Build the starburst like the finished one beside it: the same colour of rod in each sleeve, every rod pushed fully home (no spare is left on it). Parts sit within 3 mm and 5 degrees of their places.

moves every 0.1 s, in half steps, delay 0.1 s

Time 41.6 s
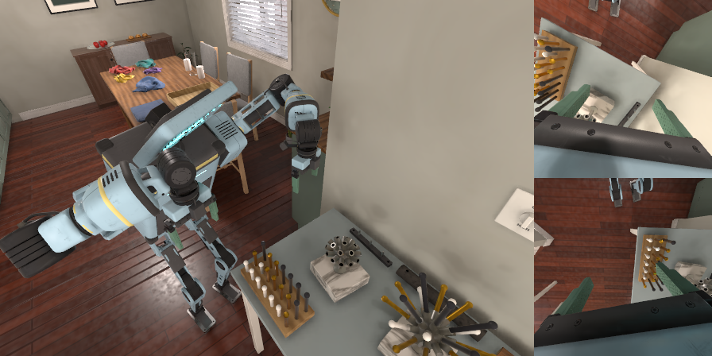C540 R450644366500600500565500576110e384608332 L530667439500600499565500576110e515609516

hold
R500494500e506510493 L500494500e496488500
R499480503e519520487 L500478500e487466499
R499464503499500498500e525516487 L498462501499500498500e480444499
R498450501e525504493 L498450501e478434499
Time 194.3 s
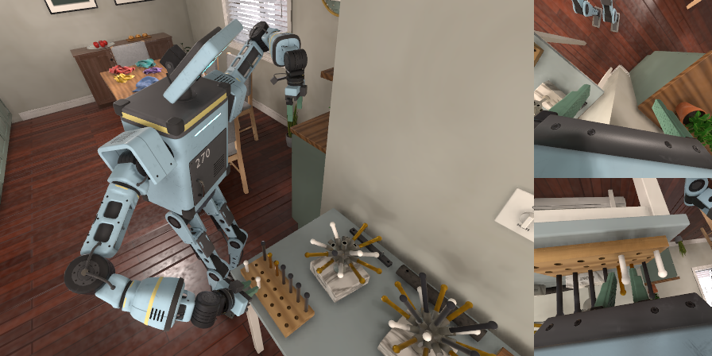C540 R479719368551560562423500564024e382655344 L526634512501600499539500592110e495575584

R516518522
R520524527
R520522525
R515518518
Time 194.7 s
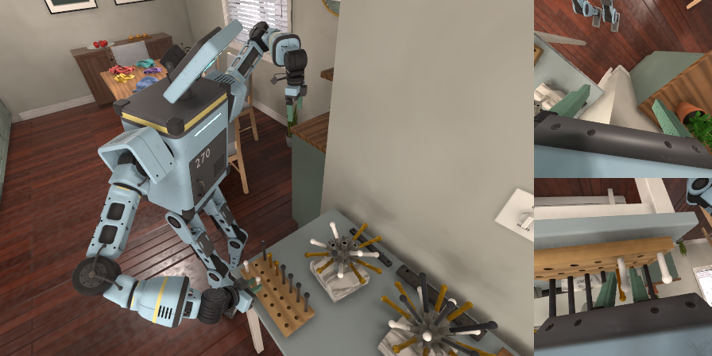C540 R483723372551560561423500564024e384658345 L526635512501600499539500592110e495575584

R509512512
hold
R501500502
hold
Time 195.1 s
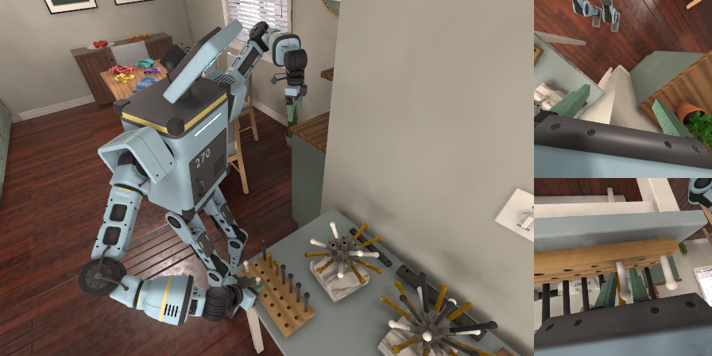C540 R484725375551560561423500564024e386661346 L526634512501600499539500592110e495575584

R500500500501498502476
hold
R500500500500500500500
R500500500
hold
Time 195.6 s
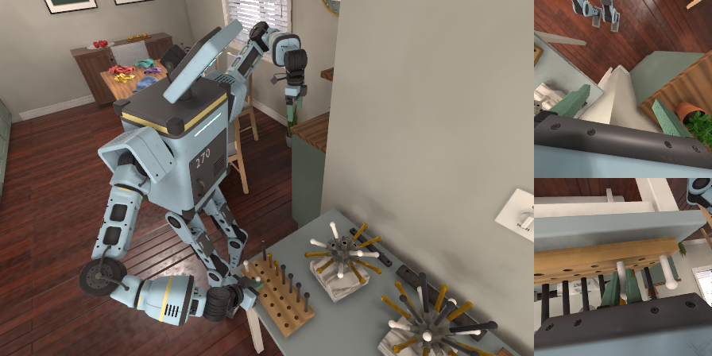C540 R484725375550561562423499563011e387661346 L526634512501600499539500592110e495575584

hold
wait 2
R500482500
R500462500e495472487
R500452500498500501500
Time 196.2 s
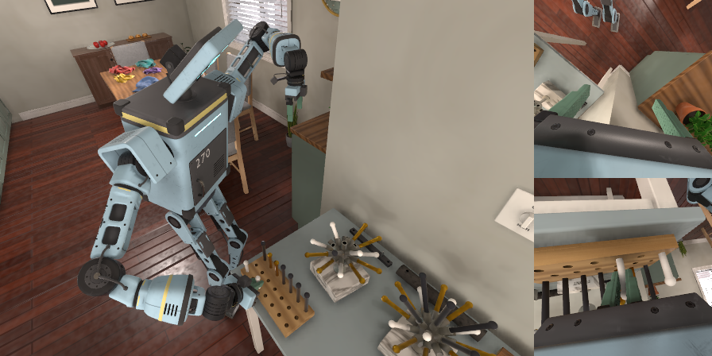C540 R484722375550561562423499563010e386660346 L526634512501600499539500592110e495575584

R502448506496500500500
R507438519491500499500
R512430534484500502500
R522428549477502502500
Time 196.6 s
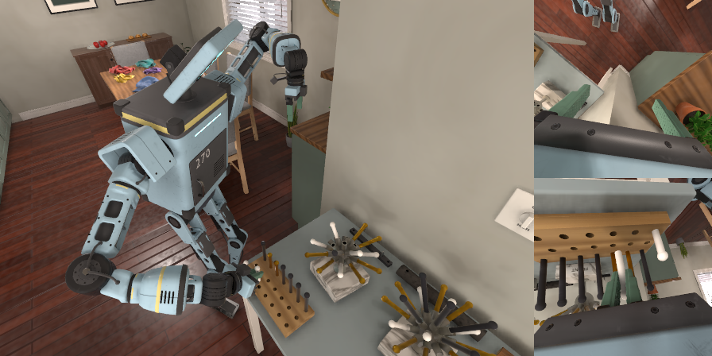C540 R486708379550565557423504564010e385651342 L526634512501600499539500592110e495575584

R534432562473504501500
R546440568471504502500
R558450566468506501500
R570462562467508502500
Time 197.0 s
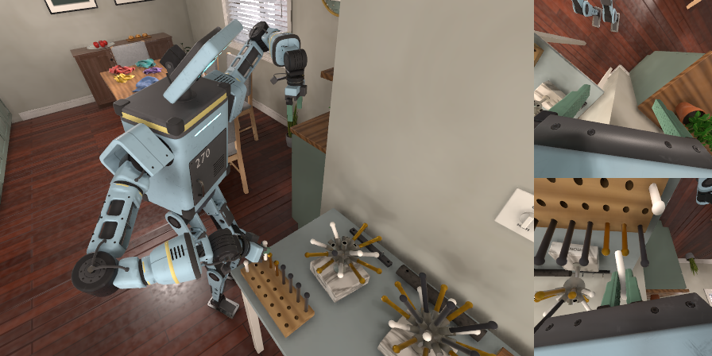C540 R493696391550575542424515563010e392650341 L525634512501600499539500592110e495575584

R578470556464510500500
R586478549464510500500
R591486545462512501500
R595492539463512503500
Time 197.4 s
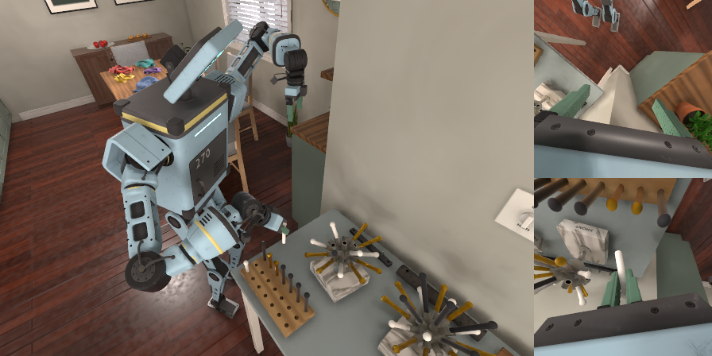C540 R511690403552584517428532562010e418658347 L526634512501600499539500592110e495575584

R598496534465512502500
R600502529464512500500
R601506527464512500500
R601508520467512502500
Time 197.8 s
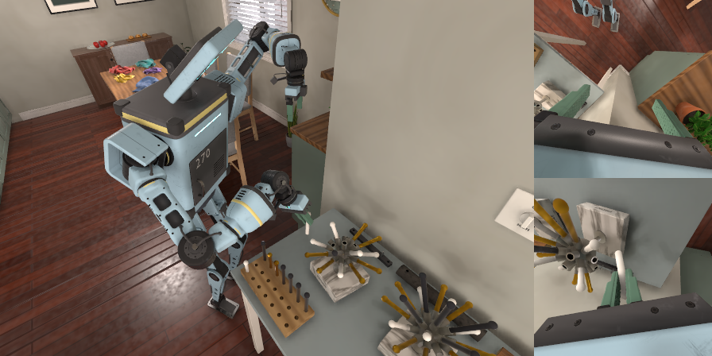C540 R533689410551585489434548558010e447658363 L526634512501600499539500592110e495575584

R602510516467512504500
R593512510469510503500
R588512506471510502500
R575512500474510503500
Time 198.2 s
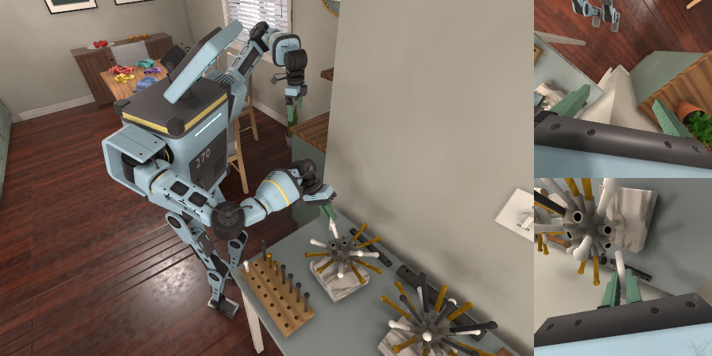C540 R555691413548580464437560550010e467653384 L526634512501600499539500592110e495575584

R560512495477510502500
R536510489484506502500
R514508486490502502500
R504506488496502500500
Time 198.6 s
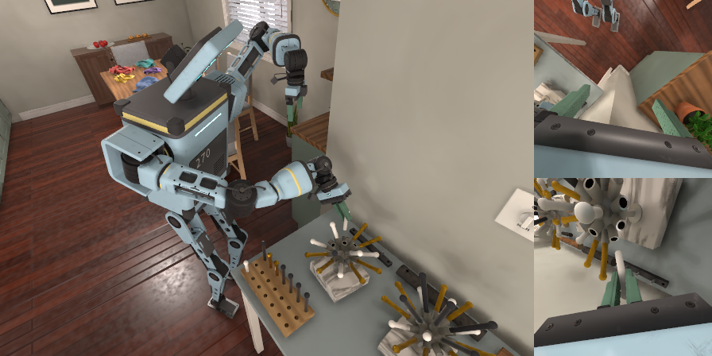C540 R566692413544574449439566544010e475648402 L526635512501600499539500592110e495575584

R500504494498502501500
R499504498
hold
hold
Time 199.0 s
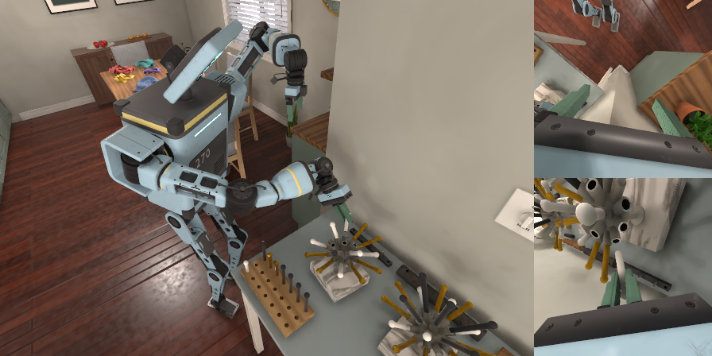C540 R566693412543573447440567544010e475648403 L526634512501600499539500592110e495575584

hold
R496504489
R494508479
R494510479
R497506486
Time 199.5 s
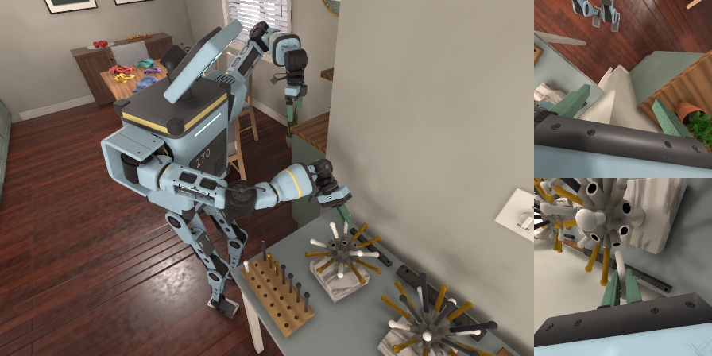C540 R565694409543574448440567544010e474649400 L526634512501600499539500592110e495575584

R498504488
R496504489
R496506489e497498486
R496504489e498496488
